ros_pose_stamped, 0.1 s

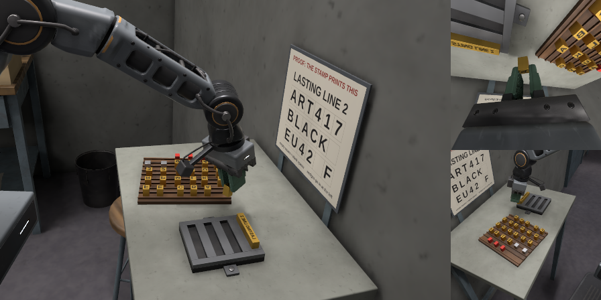R 607 155 945, 21 17 -96, -67 74 -2, 15. Camera 512 -533 1369, 9 89 -45, 99 -6 8
pose: {position: {x: 0.6069, y: 0.1546, z: 0.9452}, orientation: {x: -0.357, y: 0.924, z: 0.041, w: 0.132}}
gripper: {position: 0.0148}

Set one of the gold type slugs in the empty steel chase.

pose: {position: {x: 0.6077, y: 0.1379, z: 0.9457}, orientation: {x: -0.430, y: 0.893, z: 0.057, w: 0.118}}
gripper: {position: 0.0002}
